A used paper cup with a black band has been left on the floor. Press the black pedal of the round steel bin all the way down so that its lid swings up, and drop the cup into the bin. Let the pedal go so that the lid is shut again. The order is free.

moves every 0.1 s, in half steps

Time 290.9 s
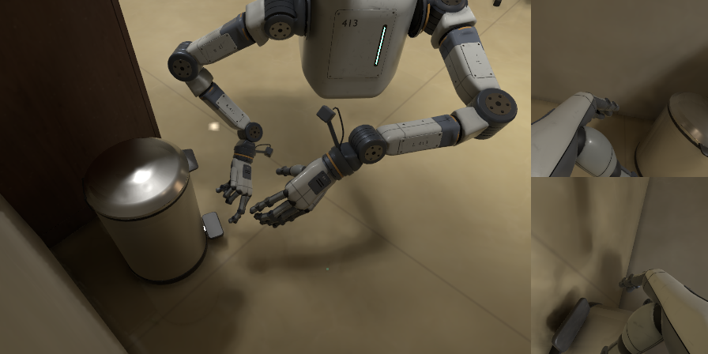C550 R465731416434569470542501409096t515488623i524605624m506607625r490541566l479539559e445644468 L498662375431564533543500590096t515512623i521394624m504393625r488393622l472396602e607631400

hold
hold
hold
hold
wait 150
done
